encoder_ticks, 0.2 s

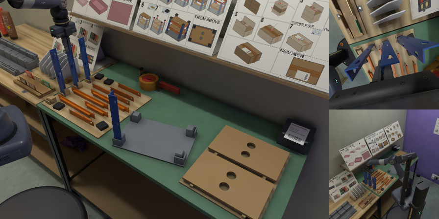R joints -39 38 69 0 73 -72, 460 324 248, 0 0 -100, 93 36 0, 3. Torso joints 541. Base. Camera 207 -949 817, 43 66 -62, 84 -54 2
1603,2480,2836,2045,2874,1229,3,541,0,0,2048

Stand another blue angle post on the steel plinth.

1603,2456,2798,2045,2935,1229,0,541,0,0,2048
